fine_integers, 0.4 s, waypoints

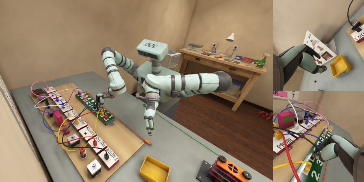R 588 -71 74, 31 0 -95, 0 -100 0, 0, tips 12 31 104, 14 47 105, 5 37 56. L 577 300 180, 9 42 -90, -87 -41 -27, 18, tips 12 -18 105, 13 -61 106, 5 -37 62. Base. Camera 904 458 565, -67 -54 -51, -67 73 12
58831,-7108,7375,-31010,-56,-4938,0,1250,3090,10390,1365,4656,10519,535,3664,5619,57700,29962,17956,-23283,13995,2031,1813,1237,-1792,10471,1294,-6067,10568,529,-3665,6199,0,0,0

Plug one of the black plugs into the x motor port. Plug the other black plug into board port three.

58852,-7093,7572,-31001,-48,-4956,0,1250,3190,10390,1366,4456,10519,536,3669,6032,57684,29964,17929,-23280,13989,2022,1800,1259,-1828,10470,1293,-6085,10565,523,-3672,6196,-12,0,-1
